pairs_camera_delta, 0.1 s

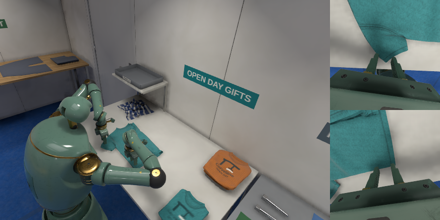R -196 321 1190, -1 80 59, 63 46 -62, 32. L -423 211 1316, -6 82 56, 54 50 -67, 35. Base. Camera 997, 5 -82 -56

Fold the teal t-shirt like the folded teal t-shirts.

R: position x=-1 y=+16 z=+7 rotation rx=-0.2 ry=+0.0 rz=+0.0 | L: position x=-1 y=+21 z=+8 rotation rx=+0.6 ry=-2.0 rz=-2.2 grip=-2 | base forward=+0 left=+0 turn_left=+0.0
